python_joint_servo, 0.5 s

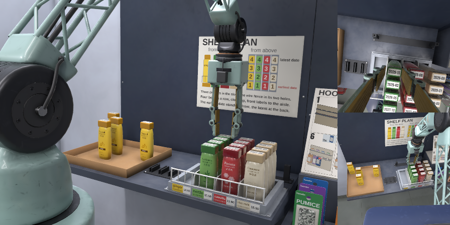R joints 6 36 105 0 39 -6, 773 -84 186, 0 0 -100, 0 -100 0, 55. Torso joints 160. Base. Camera -308 -500 453, 84 51 -18, 52 -86 2
arm.servo_j([0.112, 0.625, 1.833, -0.002, 0.684, -0.108])
arm.gripper.move(0.055)
torso.move(0.160)
base.move(0.000, 0.000, 0.000)

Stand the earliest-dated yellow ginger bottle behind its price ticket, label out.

arm.servo_j([-0.023, 0.606, 1.821, -0.003, 0.713, 0.044])
arm.gripper.move(0.062)
